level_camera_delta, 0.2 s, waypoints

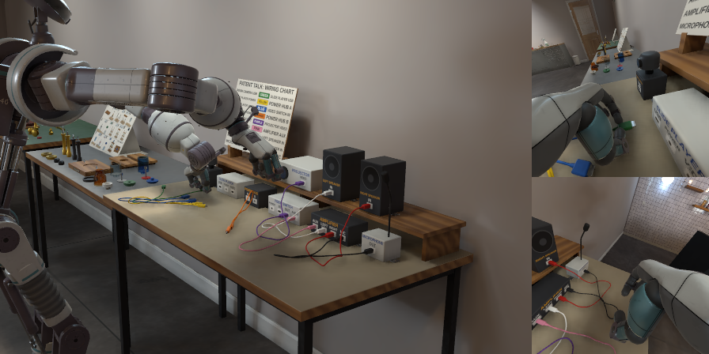R 10 534 1967, 21 97 15, 58 0 -82, 20, tips 24 30 133, 25 86 135, 9 54 93. L -258 751 2592, 22 93 30, 69 7 -72, 3, tips 25 -40 133, 29 -71 136, 9 -56 77. Base. Camera 1571, 0 26 97, 100 0 0

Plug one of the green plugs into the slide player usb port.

R500500500500500500499t500500500i500500500m500500499 L521499513499504502497t503488495i501513492m500500500 B500500500
